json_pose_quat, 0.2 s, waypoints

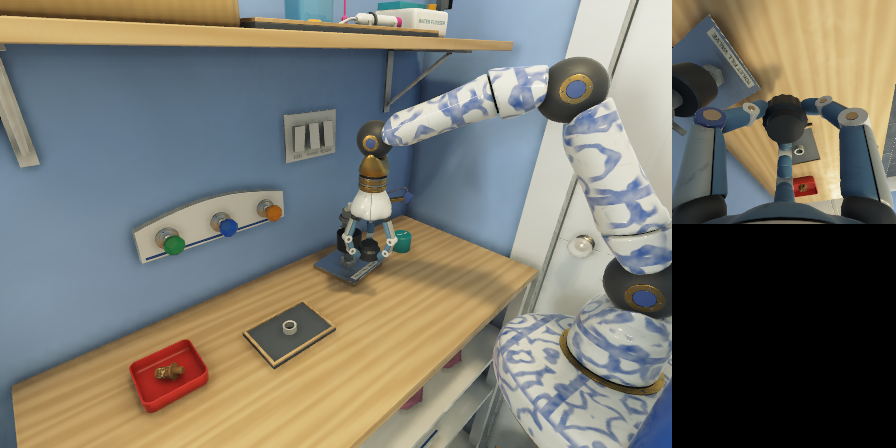R 474 254 139, -1 0 -100, -78 63 0, 42, tips 0 -28 144, 26 15 145, -24 16 145. Camera -77 687 552, 76 -47 -45, -52 -85 2
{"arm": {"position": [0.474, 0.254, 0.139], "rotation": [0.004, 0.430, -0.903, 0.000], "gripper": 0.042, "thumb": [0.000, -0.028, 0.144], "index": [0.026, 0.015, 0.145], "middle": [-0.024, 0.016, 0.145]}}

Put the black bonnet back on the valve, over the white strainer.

{"arm": {"position": [0.497, 0.253, 0.172], "rotation": [0.004, 0.499, -0.866, 0.000], "gripper": 0.028, "thumb": [0.000, 0.010, 0.122], "index": [-0.020, -0.012, 0.104], "middle": [0.020, -0.012, 0.105]}}
